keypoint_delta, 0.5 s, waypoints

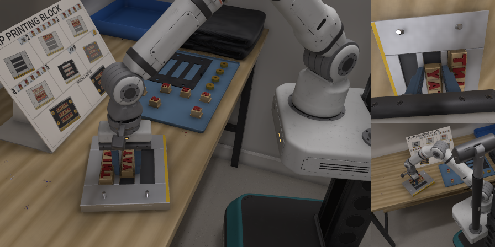R -105 616 663, 0 100 0, -100 0 -9, 35. Camera 655, 3 59 81, 100 -5 0

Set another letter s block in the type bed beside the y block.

R505475532504500497495499502
